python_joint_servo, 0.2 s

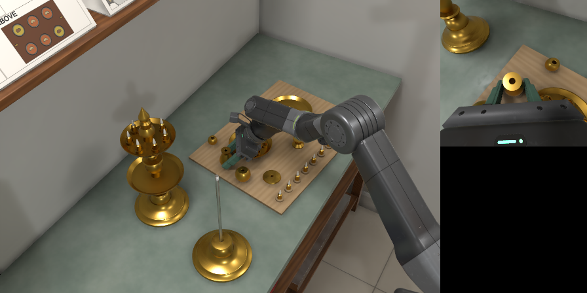R joints 36 64 48 43 52 -79, 704 -384 831, 60 22 -77, 34 -94 0, 43. Torso joints 411. Base. Camera 346 550 1912, 26 -65 -72, -94 -34 -4
arm.servo_j([0.633, 1.119, 0.830, 0.746, 0.906, -1.371])
arm.gripper.move(0.043)
torso.move(0.411)
base.move(0.000, 0.000, 0.000)

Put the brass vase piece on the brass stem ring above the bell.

arm.servo_j([0.632, 1.095, 0.830, 0.732, 0.924, -1.349])
arm.gripper.move(0.033)
